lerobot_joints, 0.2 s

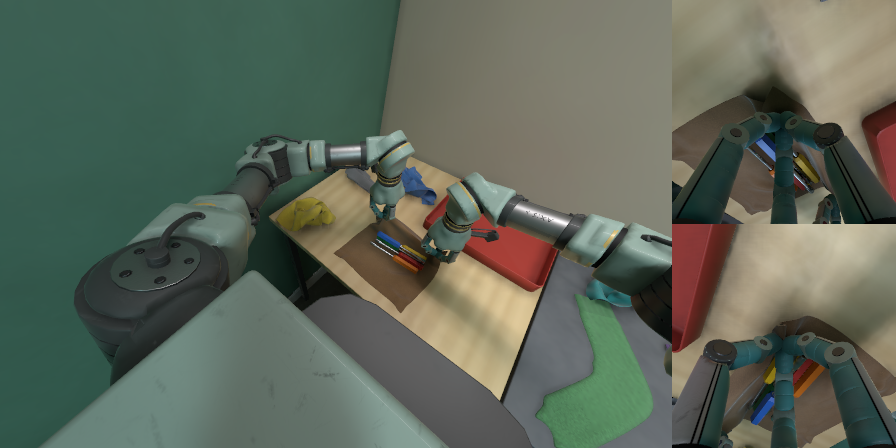R joints 86 4 -102 81 -127 91 57, 526 49 54, 13 -1 -99, -99 6 -13, 0, tips 0 -11 144, 5 3 143, -5 3 143. L joints 69 42 -72 97 -146 109 13, 546 237 67, 14 -1 -99, 99 -6 14, 0, tips 0 2 148, 3 -7 147, -7 -4 144. Torso joints 361. Base. Camera 86 51 590, 49 41 -77, 64 -77 0
{"right_j1.pos": 85.9, "right_j2.pos": 3.5, "right_j3.pos": -101.9, "right_j4.pos": 81.2, "right_j5.pos": -127.2, "right_j6.pos": 90.9, "right_j7.pos": 56.6, "right_grip.pos": 0, "right_thumb_x.pos": 0.0, "right_thumb_y.pos": -10.6, "right_thumb_z.pos": 144.5, "right_index_x.pos": 5.3, "right_index_y.pos": 3.2, "right_index_z.pos": 143.0, "right_middle_x.pos": -5.2, "right_middle_y.pos": 3.2, "right_middle_z.pos": 142.7, "left_j1.pos": 68.8, "left_j2.pos": 41.8, "left_j3.pos": -72.2, "left_j4.pos": 97.0, "left_j5.pos": -146.4, "left_j6.pos": 109.0, "left_j7.pos": 13.1, "left_grip.pos": 0, "left_thumb_x.pos": 0.0, "left_thumb_y.pos": 2.3, "left_thumb_z.pos": 147.5, "left_index_x.pos": 3.3, "left_index_y.pos": -6.9, "left_index_z.pos": 147.5, "left_middle_x.pos": -7.0, "left_middle_y.pos": -3.9, "left_middle_z.pos": 143.9, "t1.pos": 360.8, "forward.pos": 0.0, "left.pos": 0.0, "turn_left.pos": 0.0}

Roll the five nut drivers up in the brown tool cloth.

{"right_j1.pos": 87.1, "right_j2.pos": 4.5, "right_j3.pos": -104.1, "right_j4.pos": 90.7, "right_j5.pos": -134.8, "right_j6.pos": 91.3, "right_j7.pos": 66.8, "right_grip.pos": 6, "right_thumb_x.pos": 0.0, "right_thumb_y.pos": 5.6, "right_thumb_z.pos": 135.0, "right_index_x.pos": -13.7, "right_index_y.pos": -7.8, "right_index_z.pos": 128.8, "right_middle_x.pos": 12.8, "right_middle_y.pos": -7.7, "right_middle_z.pos": 129.4, "left_j1.pos": 65.7, "left_j2.pos": 46.1, "left_j3.pos": -70.7, "left_j4.pos": 107.0, "left_j5.pos": -150.8, "left_j6.pos": 106.3, "left_j7.pos": 19.6, "left_grip.pos": 19, "left_thumb_x.pos": 0.0, "left_thumb_y.pos": -22.1, "left_thumb_z.pos": 130.5, "left_index_x.pos": -23.5, "left_index_y.pos": 12.9, "left_index_z.pos": 123.3, "left_middle_x.pos": 14.3, "left_middle_y.pos": 8.2, "left_middle_z.pos": 127.8, "t1.pos": 360.7, "forward.pos": 0.1, "left.pos": 0.0, "turn_left.pos": 0.0}
